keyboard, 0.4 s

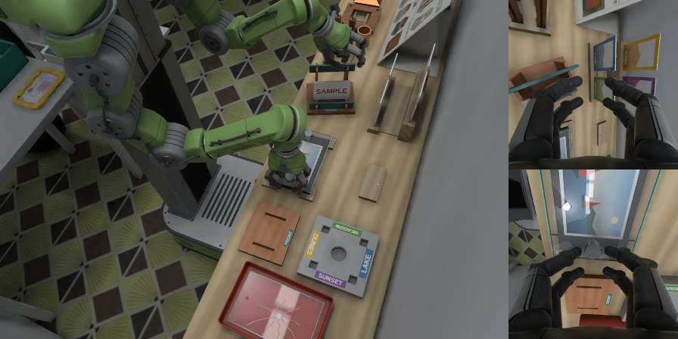R -10 936 497, -1 100 -5, 96 0 -30, 33, tips 18 -24 147, 18 24 147, -18 23 146, -18 -23 146. L 186 795 797, 57 82 7, 78 -50 -38, 32, tips 19 24 147, 18 -24 147, -18 -24 146, -18 24 146. Base. Camera 986, -10 86 50, 99 11 0

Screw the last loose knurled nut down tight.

R> d15 f1 w4 q51
